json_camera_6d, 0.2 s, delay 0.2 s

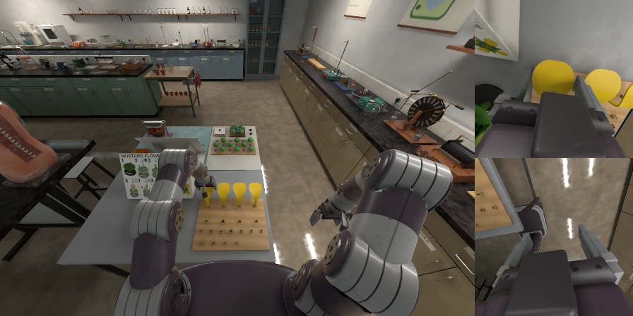R 374 273 678, 0 71 70, 100 0 0, 94. L -178 176 940, 0 50 86, 100 0 0, 88. Base. Camera 900, 0 -71 -70
{"right": {"position": [0.374, 0.273, 0.678], "rotation": [-0.002, -0.700, 0.714, 1.000, -0.002, 0.002], "gripper": 0.094}, "left": {"position": [-0.178, 0.176, 0.940], "rotation": [-0.001, -0.864, 0.504, 1.000, 0.001, 0.003], "gripper": 0.088}, "base": [0.000, 0.000, 0.000]}

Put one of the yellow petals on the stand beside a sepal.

{"right": {"position": [0.374, 0.273, 0.677], "rotation": [-0.002, -0.701, 0.713, 1.000, -0.002, 0.001], "gripper": 0.094}, "left": {"position": [-0.178, 0.176, 0.939], "rotation": [-0.001, -0.868, 0.496, 1.000, 0.001, 0.004], "gripper": 0.048}, "base": [0.000, 0.000, 0.000]}
